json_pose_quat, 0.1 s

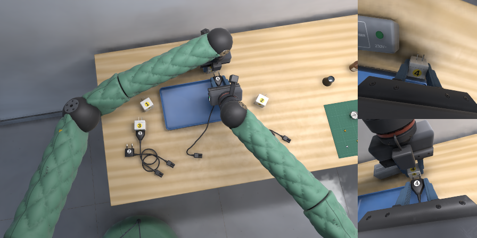R 933 30 59, 64 46 -62, 59 -81 0, 33. L 983 76 21, 0 0 -100, 60 -80 0, 39. Camera 544 4 1042, 19 9 -98, 44 -90 0
{"right": {"position": [0.933, 0.030, 0.059], "rotation": [0.135, -0.856, -0.277, -0.416], "gripper": 0.033}, "left": {"position": [0.983, 0.076, 0.021], "rotation": [0.002, -0.948, -0.319, 0.001], "gripper": 0.039}}

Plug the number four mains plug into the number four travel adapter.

{"right": {"position": [0.949, 0.042, 0.054], "gripper": 0.020}, "left": {"position": [0.999, 0.083, 0.036], "rotation": [0.002, -0.949, -0.315, 0.001], "gripper": 0.025}}
